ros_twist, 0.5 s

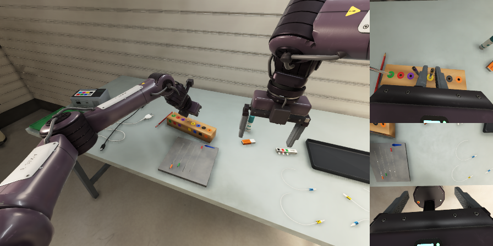R 506 -80 1055, 0 0 -100, 0 -100 0, 110. L 757 179 911, 63 -18 -75, -28 -96 0, 17. Camera 138 27 1353, 75 24 -62, 30 -95 0

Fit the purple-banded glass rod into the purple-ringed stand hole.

right_twist: {linear: {x: 0.000, y: 0.000, z: 0.000}, angular: {x: 0.00, y: 0.00, z: 0.00}}
right_gripper: {position: 0.110}
left_twist: {linear: {x: -0.044, y: 0.013, z: 0.026}, angular: {x: 0.00, y: 0.00, z: 0.00}}
left_gripper: {position: 0.017}
